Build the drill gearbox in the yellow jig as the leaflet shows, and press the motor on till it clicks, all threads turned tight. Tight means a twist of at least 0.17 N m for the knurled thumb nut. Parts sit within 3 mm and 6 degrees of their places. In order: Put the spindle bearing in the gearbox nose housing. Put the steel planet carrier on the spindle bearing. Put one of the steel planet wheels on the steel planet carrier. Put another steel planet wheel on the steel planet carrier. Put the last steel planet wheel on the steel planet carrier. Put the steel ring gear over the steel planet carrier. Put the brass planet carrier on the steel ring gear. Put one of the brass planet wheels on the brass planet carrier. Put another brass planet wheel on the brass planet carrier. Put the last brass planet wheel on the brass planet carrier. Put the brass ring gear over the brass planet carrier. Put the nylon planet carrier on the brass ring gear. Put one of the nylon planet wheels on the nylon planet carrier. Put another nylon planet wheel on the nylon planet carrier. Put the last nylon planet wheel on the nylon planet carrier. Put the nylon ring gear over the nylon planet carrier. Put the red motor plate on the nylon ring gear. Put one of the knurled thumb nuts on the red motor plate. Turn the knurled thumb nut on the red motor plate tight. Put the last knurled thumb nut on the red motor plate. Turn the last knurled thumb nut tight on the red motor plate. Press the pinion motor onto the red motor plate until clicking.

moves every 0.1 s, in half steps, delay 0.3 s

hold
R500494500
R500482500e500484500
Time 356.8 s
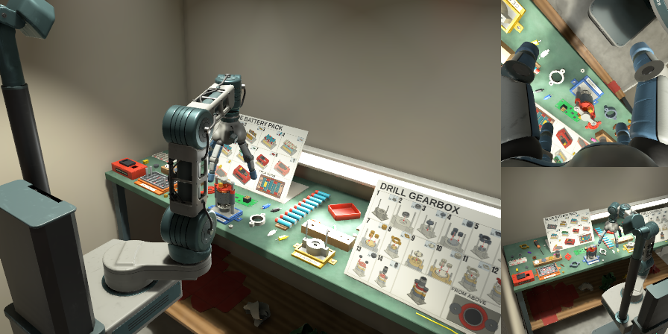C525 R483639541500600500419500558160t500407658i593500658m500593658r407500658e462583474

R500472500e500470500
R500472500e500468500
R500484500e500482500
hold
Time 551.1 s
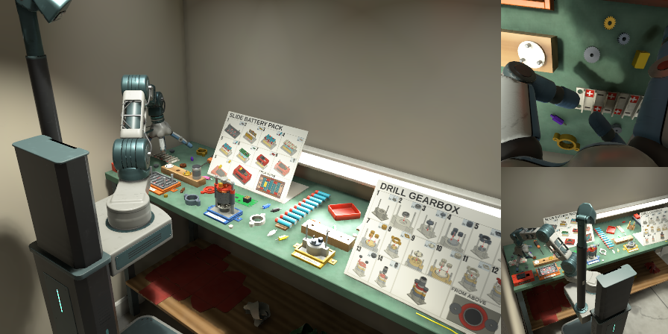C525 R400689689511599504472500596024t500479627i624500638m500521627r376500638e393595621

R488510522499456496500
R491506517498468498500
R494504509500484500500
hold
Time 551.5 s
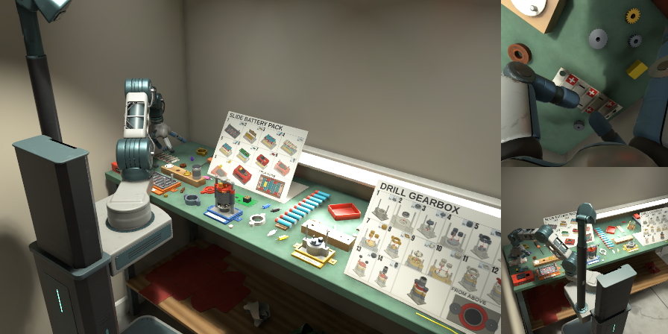C525 R397691697508599509431499572024t500479627i624500638m500521627r376500638e394599625

hold
R500498498500500500500
hold
hold
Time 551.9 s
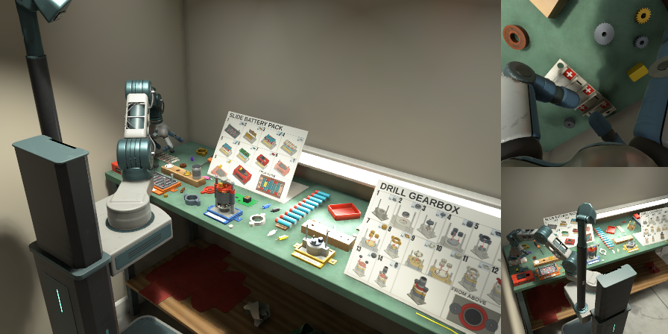C525 R396692699508599509424500564024t500479627i624500638m500521627r376500638e394601626

hold
R504506501
R504514501
R504520499
R502522498
R500522500
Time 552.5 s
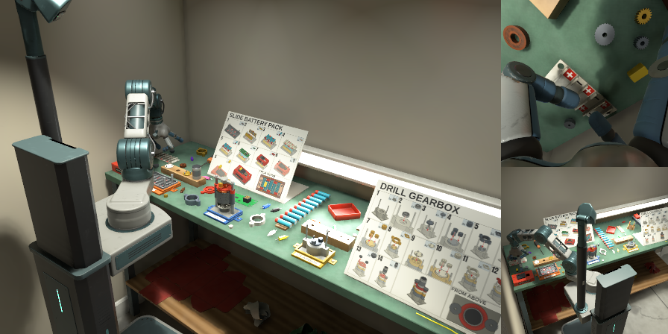C525 R396693699508599509424500564024t500479627i624500638m500521627r376500638e394601626

R500520500
R500516500
R500512500
R503506505
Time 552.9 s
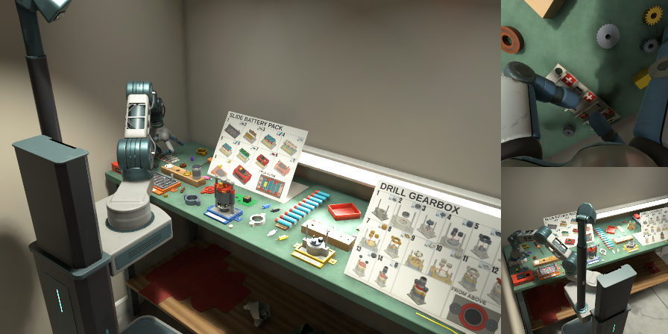C525 R396697699508599509424500564024t500479627i624500638m500521627r376500638e395602627

R508502510
R514500513
R517500517
R517498519
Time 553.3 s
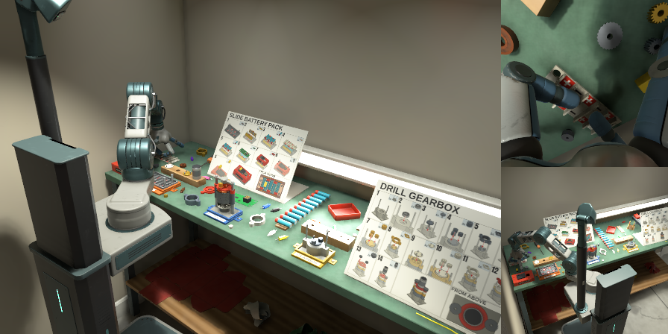C525 R396700700508599509423500564024t500479627i624500638m500521627r376500638e395604628

R517500519
R517500519
R517500519
R515500519
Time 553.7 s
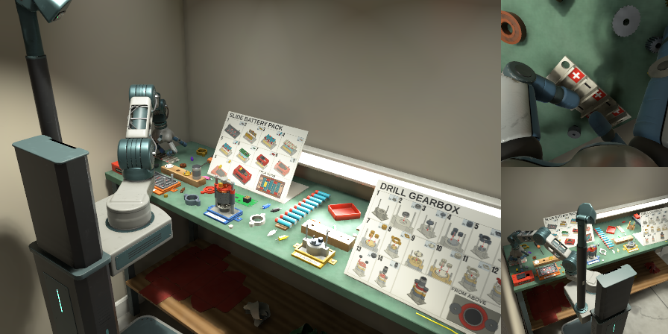C525 R400700703508599509424500564024t500479627i624500638m500521627r376500638e396606631

R515500519
R517500519
R517500517
R510500510
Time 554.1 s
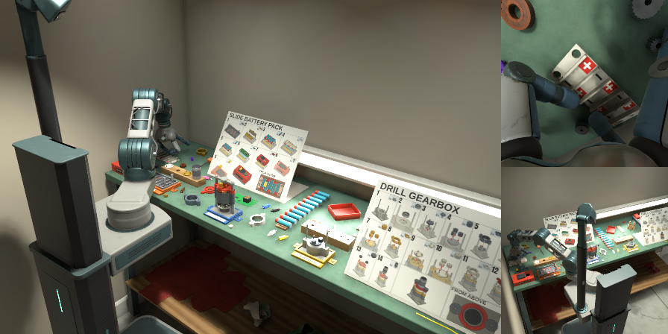C525 R403700707507599509423500564024t500479627i624500638m500521627r376500638e398610633

R502498502
R496494497
R495488495
R495482495
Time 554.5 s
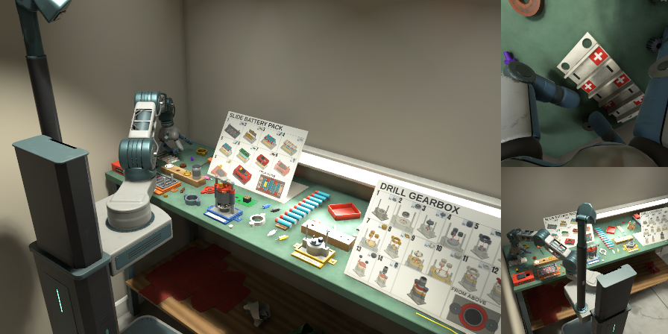C525 R406700710507599509424500564024t500479627i624500638m500521627r376500638e400614635

R497478495
R497472495
R496466497
R498476498
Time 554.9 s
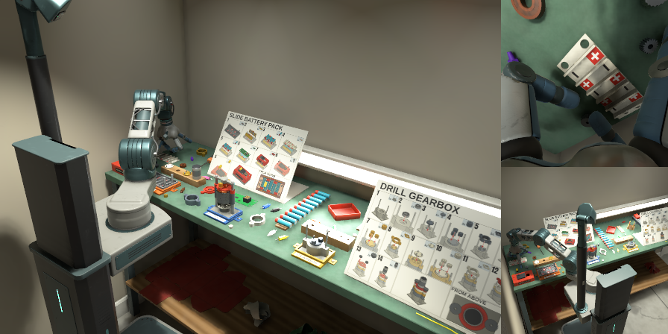C525 R405697709508599509424500564024t500479627i624500638m500521627r376500638e399612634

hold
hold
hold
hold
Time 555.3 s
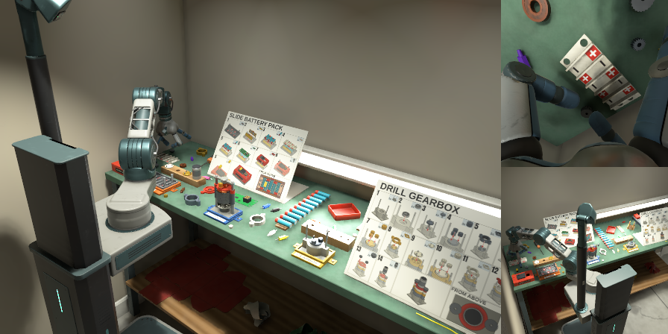C525 R404691708508599509424500564024t500479627i624500638m500521627r376500638e399610633

R512492492498500502500
R524486482495500503500
R530482479490500508500
R526482480488500512500
R526484482488500510500
R523486484
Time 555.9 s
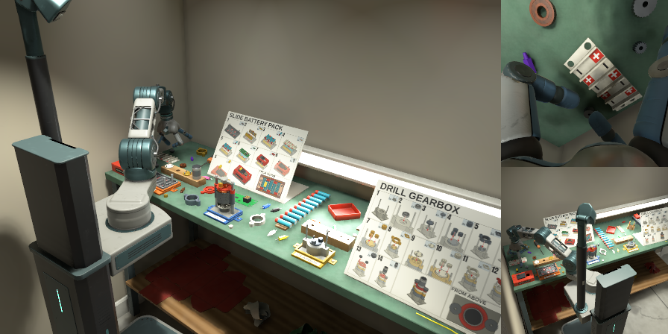C525 R407690707507599508424500564024t500479627i624500638m500521627r376500638e401608632

R512492490
R503498494498500502500
hold
R502500500
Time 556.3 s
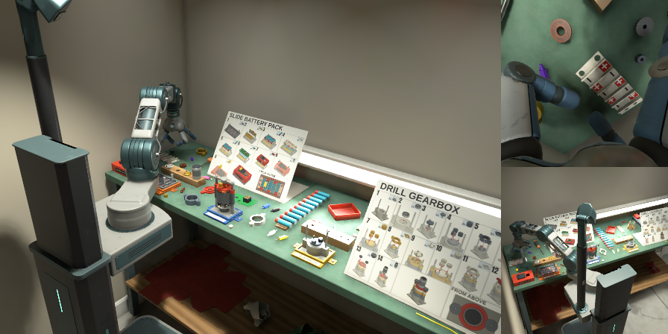C525 R412687703501600501423500564024t500479627i624500638m500521627r376500638e407608632

hold
hold
Rt500498504i498500501m500502504r501500501
Rt500484519i491500507m500516520r508500507
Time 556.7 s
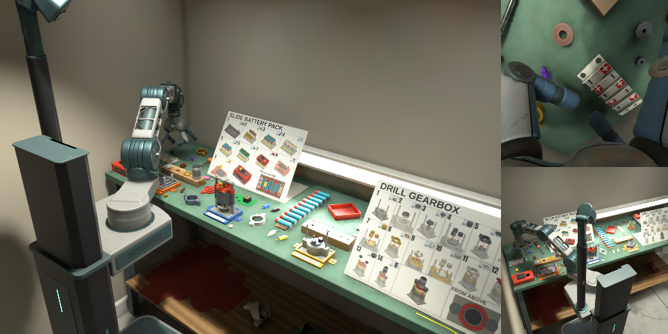C525 R412687702500600500423500564024t500479627i624500638m500521627r376500638e407608632

Rt500462530i485500512m500543532r515500512
Rt500440525i476500516m500559526r521500514
Rt500448510i480500512m500552512r521500512
Rt500469500i485500508r516500509
Ri491500504r510500505
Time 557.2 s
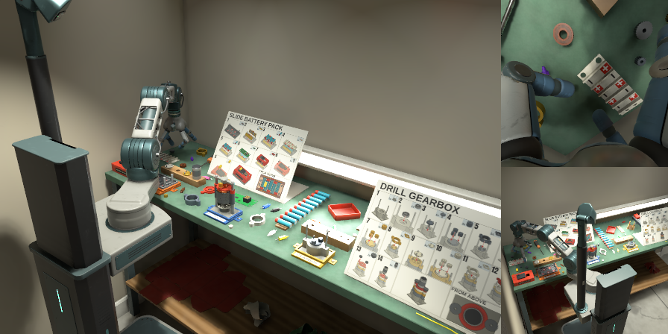C525 R412687702500600500423500564056t500462648i617500644m500537647r383500644e408608632

Rt500494498m500507498
Rt500497499m500507498
Rt500511499i487500500m500491498r513500500
R498500498t500512500m500489499r513500500
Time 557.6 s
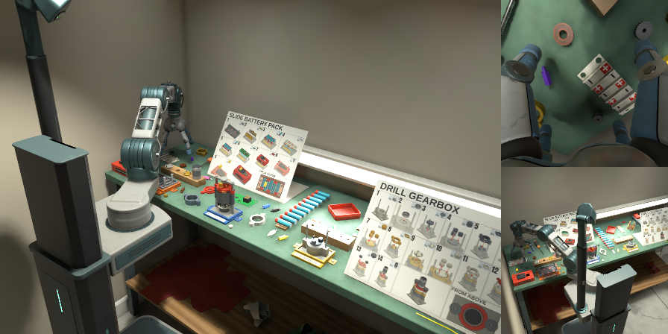C525 R412687702500600500423500564158t500410658i596500656m500587659r404500657e408608632

R494498497t500511500i489500500m500489500r511500500
R492498497t500511500i489500500m500489500r510500500
R492498497500502500500t500512500i488500500m500488500r511500500
R493500495t500511500i489500500m500489500r511500500
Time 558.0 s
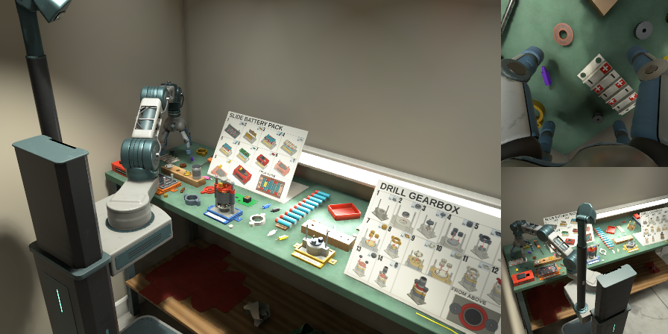C525 R412687702500600500424500564147t500417658i585500658m500583658r415500658e407608632

R491498494500502500500t500511500i489500500m500489500r510500500
R489498494500502500500t500511500i489500500m500488500r511500500
R489498494t500511500i489500500m500489500r511500500
R489498494500502500500t500511500i489500500m500489500r511500500
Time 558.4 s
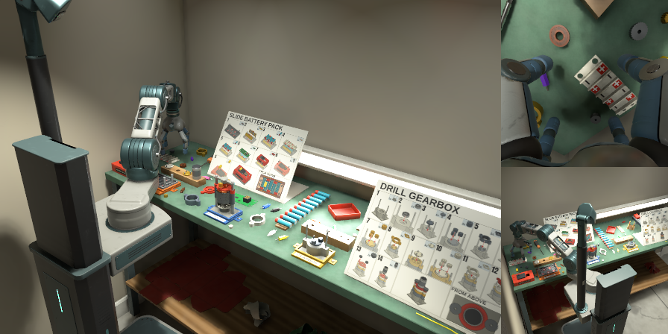C525 R411686701500600500424500565121t500430658i572500658m500570658r427500658e407607631

R491498494t500512500i488500500m500488500r511500500
R491498496t500512500i488500500m500488500r511500500
R491498494500502500500t500512500i488500500m500488500r512500500
R489498494t500513500i488500500m500488500r512500500
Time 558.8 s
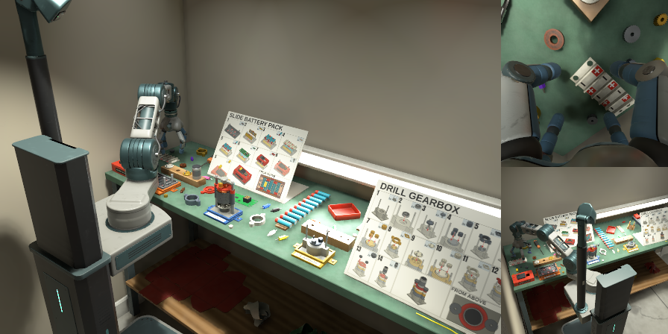C525 R408686700500600500425500566094t500444658i560500658m500557658r439500658e405605630

R489498494500502500500t500513500i487500500m500487500r513500500
R491498494t500513500i487500500m500487500r513500500
R491498494500502500500t500513500i487500500m500487500r514500500
R491498494t500511500i487500500m500487500r514500500
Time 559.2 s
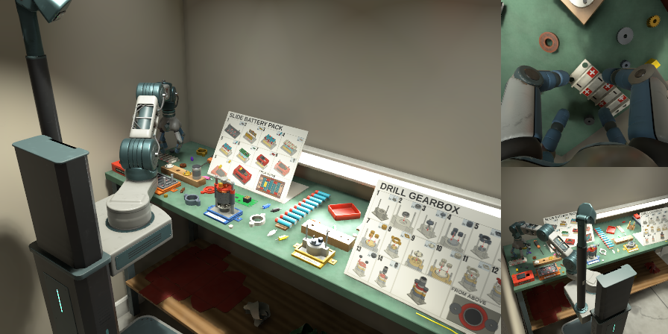C525 R406686699500600500426500567065t500460658i546500658m500543658r453500658e404604629

R491498494500502500500t500506499i487500499m500489499r514500499
R491498494t500504499i494500499m500494499r507500499
R491498494500502500500i494500500m500496500r506500500
R489498494i499500500m500499500r501500500
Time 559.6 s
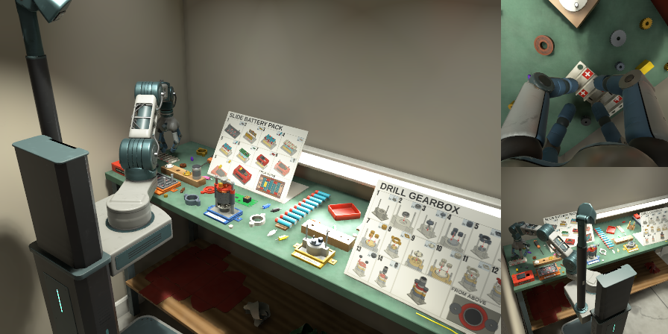C525 R404685698500600500427500568033t500476658i530500658m500528658r469500658e403603628

R489498494i497500500m500499500r503500500
R491498494500502500500t500501500i499500499m500499499r502500499
R491498496t500500501i499500500m500499500r502500500
R491498494
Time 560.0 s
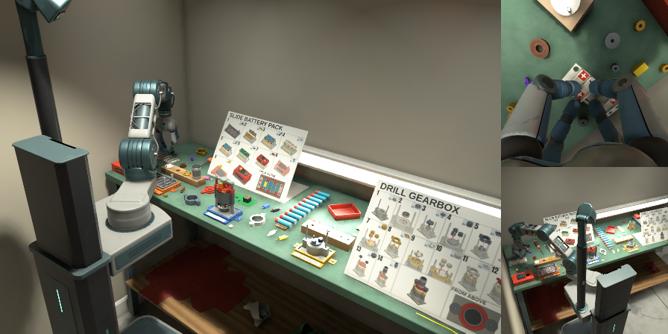C525 R402685697500600500427500569023t500480657i522500658m500521657r477500658e402601627

R491498494500502500500t500499500
R491498494
R491498494500502500500
R491498494
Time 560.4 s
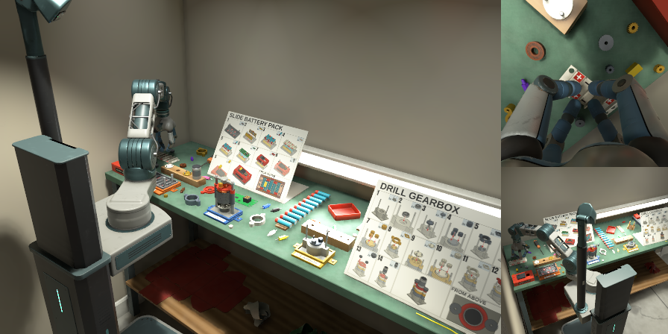C525 R400685696500600500428500569022t500480658i521500657m500520657r479500658e401600626

R491498494
R491498494500502500500
R489498496
R489498496500502500500e486498498
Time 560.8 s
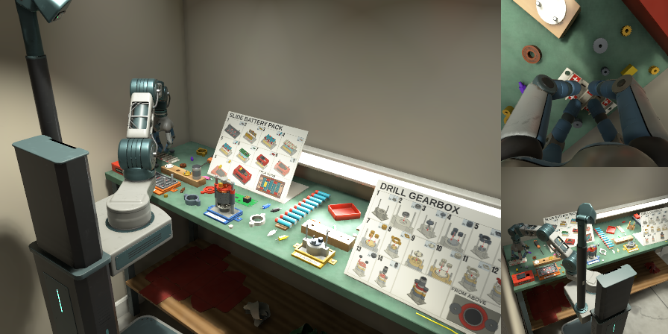C525 R398684695500600500429500570022t500479657i521500657m500520657r479500658e400599625

R491498494
R491498494500502500500
R491496494
R491498494
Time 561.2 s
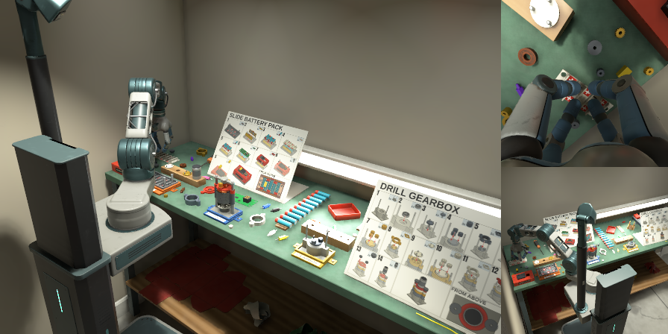C525 R396684694500600500430500571022t500479657i521500657m500520657r480500658e398599624

R489498494500502500500
R491498494
R491498494
R489498494500502500500
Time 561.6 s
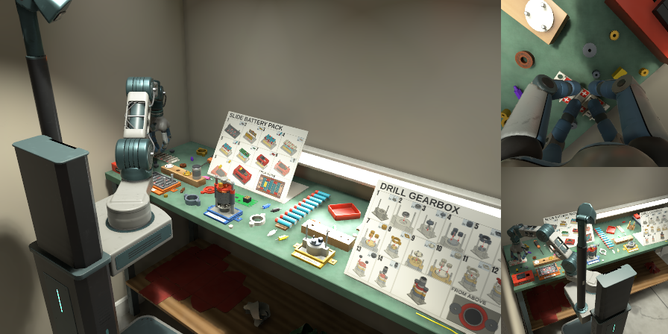C525 R394683693500600500431500572022t500479657i521500657m500520657r480500658e396598623

R489498496
R491498496
R491498494
R491498494500502500500
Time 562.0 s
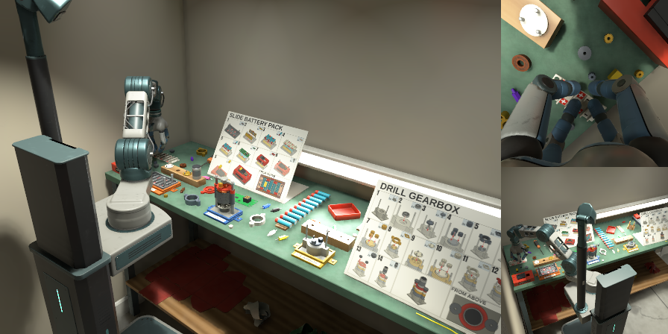C525 R392683691500600500432500573022t500479657i521500657m500520657r480500658e395597622

R491498494
R494498497
R496498497
R496500497
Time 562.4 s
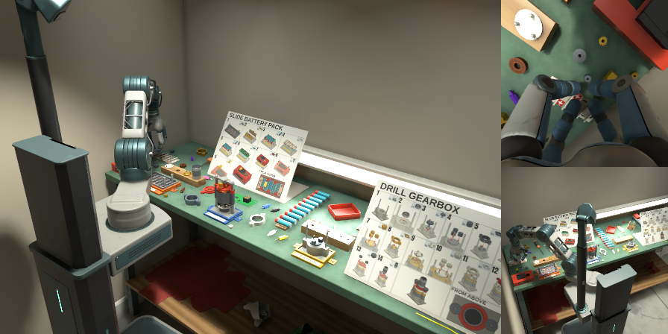C525 R390683690500600500432500574022t500479657i521500657m500520657r480500658e394596621

hold
hold
hold
R500524500500504500500
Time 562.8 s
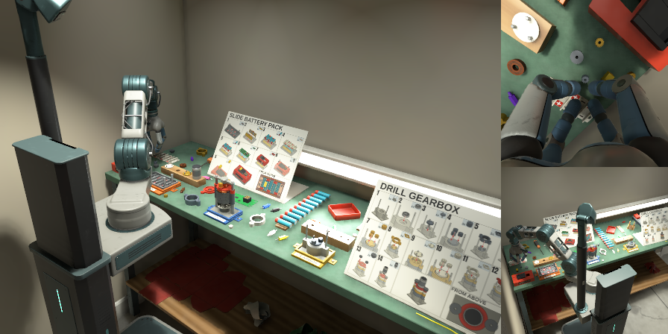C525 R389683690500600500433500574022t500479657i521500657m500520657r480500658e394595621

R500548500498508502500
R502562500498510502500
R502558500500508500500
R500544498
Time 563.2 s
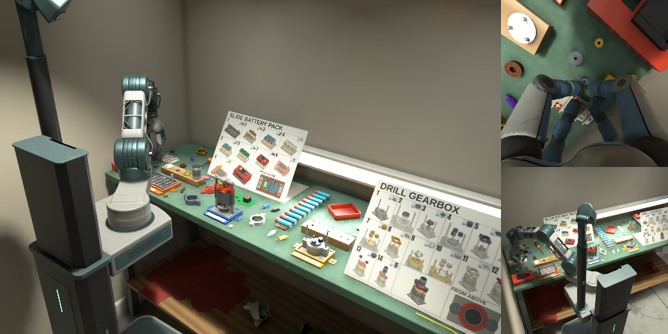C525 R388686689500600500434500575022t500479657i521500657m500520657r480500658e393596621

R498528498
R500516500500502500500
R502508500
hold
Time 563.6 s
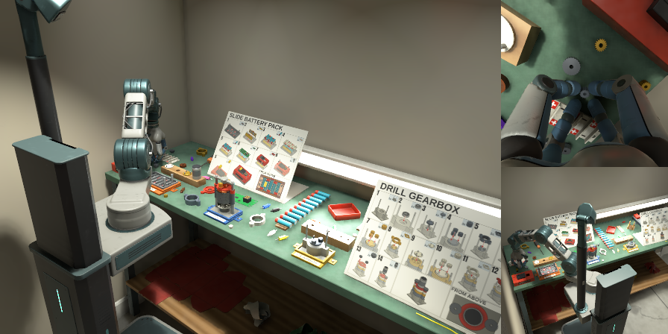C525 R388697690500600499437500578022t500479657i521500657m500520657r480500658e393600625

hold
R500500500
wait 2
Rt500505500i495500500m500495500r505500500
hold
Rt500505500i495500500m500495500r506500500
Rt500505500i495500500m500495500r506500500
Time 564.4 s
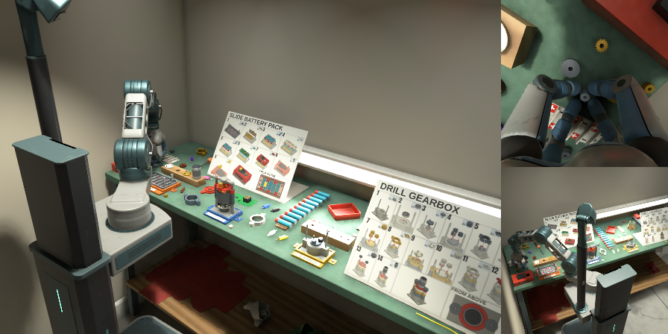C525 R389698690500600499438501578022t500479657i521500657m500520657r480500658e393601626

Rt500505500i495500500m500495500r506500500
Rt500501499i498500499m500498499r502500499
Rr502500498
Rm500498498
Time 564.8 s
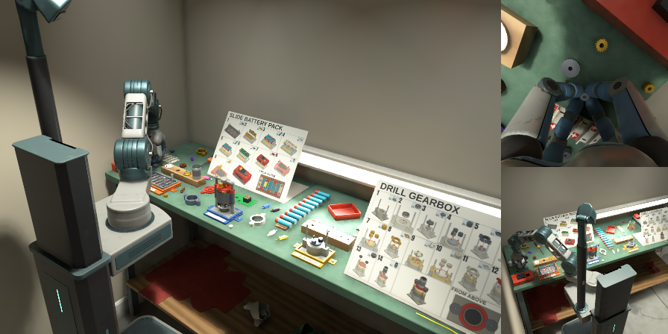C525 R389698690500600499438500578012t500485658i516500658m500515658r485500658e393601626

hold
Rt500501500
R500498500
R500494500
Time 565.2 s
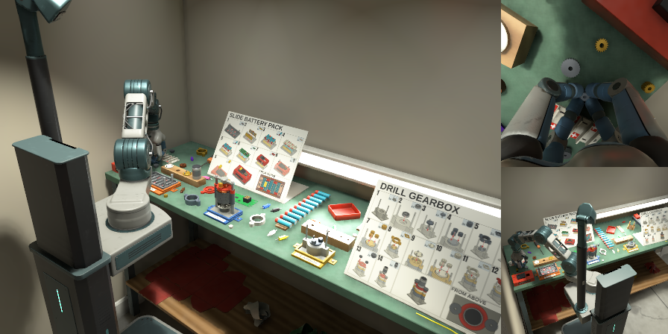C525 R389698690500600499438501578011t500485657i516500658m500515658r485500658e393601626

R500486500
R500480500
R500470500
R502460500
